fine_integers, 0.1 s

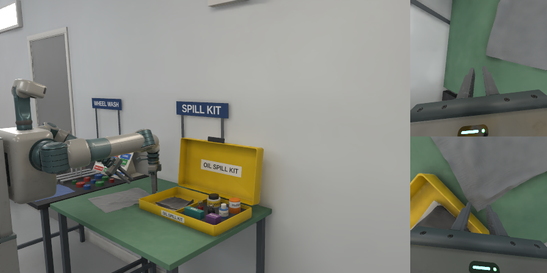R 742 -19 57, 0 0 -100, 74 67 0, 40. L 786 294 51, 61 -33 -72, -79 -25 -56, 22. Base. Camera -503 -1559 697, 73 66 -16, 67 -74 -1
74224,-1852,5659,12773,28641,-37,4035,78621,29378,5095,-20908,18170,-10858,2191,0,0,0

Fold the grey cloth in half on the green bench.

72289,-1142,7759,15006,27556,7,4035,77325,29407,7346,-20824,19587,-8966,2191,-2,2,3
